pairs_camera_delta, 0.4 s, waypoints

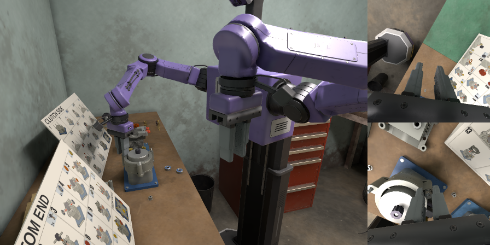R -239 113 900, 1 94 35, -86 -17 48, 18. L 100 59 466, 1 94 34, -82 21 -53, 26. Base. Camera 534, -1 -94 -34

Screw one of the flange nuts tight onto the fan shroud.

R: position x=-1 y=+0 z=+0 rotation rx=-0.7 ry=-30.7 rz=-11.6 | L: position x=+0 y=+0 z=+0 rotation rx=-0.1 ry=+0.0 rz=-0.2 | base forward=+0 left=+0 turn_left=+0.0
